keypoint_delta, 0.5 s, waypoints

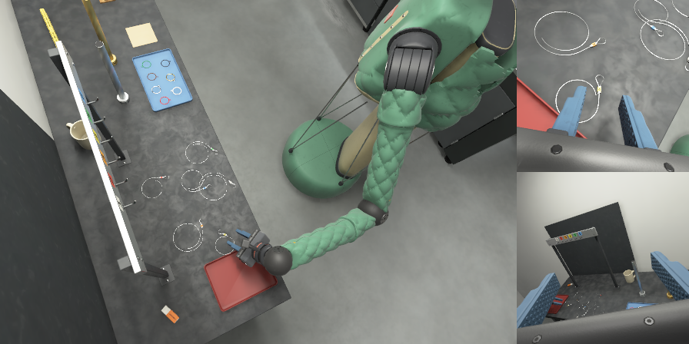R 120 471 1151, -66 7 -75, -74 12 66, 110. L 88 1129 161, -58 70 42, 58 0 81, 40. Camera 1198, 14 93 34, 99 -15 0

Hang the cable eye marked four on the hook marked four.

R500500500499500500499500500 L482527521475501469509501506
